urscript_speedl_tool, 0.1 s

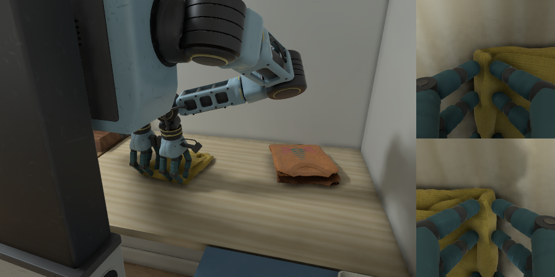R -100 442 794, 5 99 9, -47 11 -88, 11, tips 18 -13 131, 19 14 131, -19 14 131, -19 -15 131. L -195 442 844, 5 99 9, 47 -10 88, 8, tips 18 11 132, 19 -13 131, -19 -14 131, -19 15 131. Base. Camera 465, -1 38 93, 100 2 0

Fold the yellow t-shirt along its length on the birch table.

speedl(in_tool([0.000, -0.005, 0.000, 0.00, 0.00, 0.00]), a=5) # right
rq_move(255) # right
set_thumb([0.000, 0.014, 0.001]) # right
set_index([0.000, -0.013, 0.001]) # right
set_middle([0.000, -0.023, 0.001]) # right
set_ring([0.000, 0.019, 0.001]) # right
speedl(in_tool([0.005, 0.016, -0.003, 0.00, 0.00, 0.00]), a=5) # left
rq_move(255) # left
set_thumb([0.000, -0.028, -0.009]) # left
set_index([0.000, 0.013, 0.001]) # left
set_middle([0.000, 0.013, 0.001]) # left
set_ring([0.000, -0.011, 0.002]) # left
set_base([0.000, 0.000, 0.00])
